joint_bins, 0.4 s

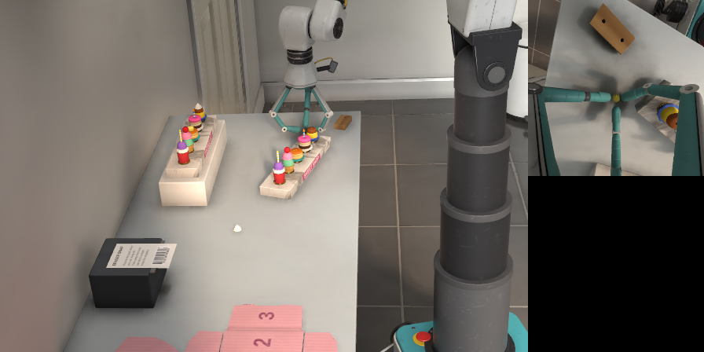R joints 14 82 -73 119 44 -48 -16, 268 -438 -10, 0 0 -100, 34 94 0, 21, tips 0 -17 167, 15 9 167, -14 8 167. Torso joints 491. Base. Camera 589 1445 964, -10 -87 -49, -99 15 -8

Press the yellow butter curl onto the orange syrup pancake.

127 126 128 125 127 129 128 9 128 133 128 124 125 128 132 125 128 128 128 128 128
